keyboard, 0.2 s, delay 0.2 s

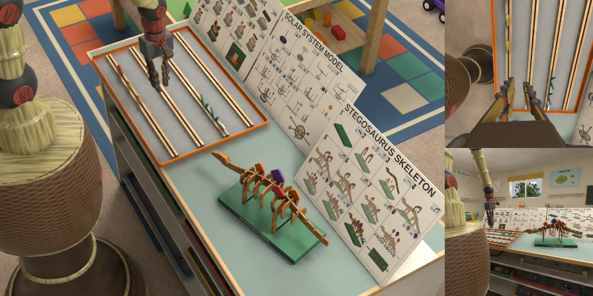R -202 1305 1470, 0 100 -1, 84 0 55, 20. Camera 1466, -1 74 67, 100 1 0

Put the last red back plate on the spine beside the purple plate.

> a29 f8 w38 e1
